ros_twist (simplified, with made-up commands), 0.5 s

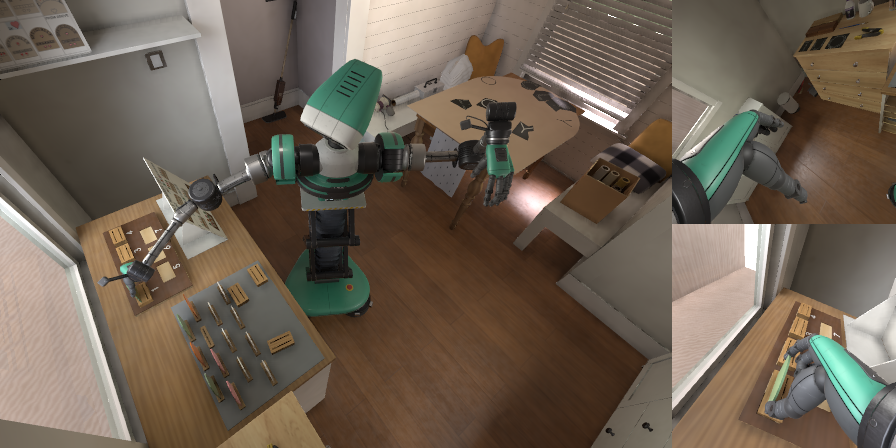R 320 -813 117, 17 -30 -94, -87 -50 0, 49, tips 15 2 124, 15 89 125, 6 44 66, -10 42 59, -21 41 53. L 343 392 591, 0 0 -100, -100 0 0, 96, tips 15 12 123, 21 -106 124, 4 -106 125, -13 -107 122, -28 -104 102. Base. Camera 961 -173 1268, -60 12 -79, 12 99 6

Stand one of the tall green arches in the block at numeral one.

right_twist: {linear: {x: -0.001, y: 0.001, z: -0.012}, angular: {x: 0.00, y: 0.00, z: 0.00}}
right_gripper: {position: 0.049}
right_thumb: {thumb_x: 0.000, thumb_y: -0.014, thumb_z: -0.001}
right_index: {index_x: -0.001, index_y: 0.016, index_z: -0.001}
right_middle: {middle_x: 0.000, middle_y: 0.000, middle_z: 0.000}
right_ring: {ring_x: 0.000, ring_y: 0.000, ring_z: 0.000}
right_little: {little_x: 0.000, little_y: 0.000, little_z: 0.000}
left_twist: {linear: {x: 0.000, y: 0.000, z: 0.000}, angular: {x: 0.00, y: 0.00, z: 0.00}}
left_gripper: {position: 0.096}
left_thumb: {thumb_x: 0.000, thumb_y: 0.000, thumb_z: 0.000}
left_index: {index_x: 0.000, index_y: 0.000, index_z: 0.000}
left_middle: {middle_x: 0.000, middle_y: 0.000, middle_z: 0.000}
left_ring: {ring_x: 0.000, ring_y: 0.000, ring_z: 0.000}
left_little: {little_x: 0.000, little_y: 0.000, little_z: 0.000}
cmd_vel: {linear: {x: 0.000, y: 0.000}, angular: {z: 0.000}}
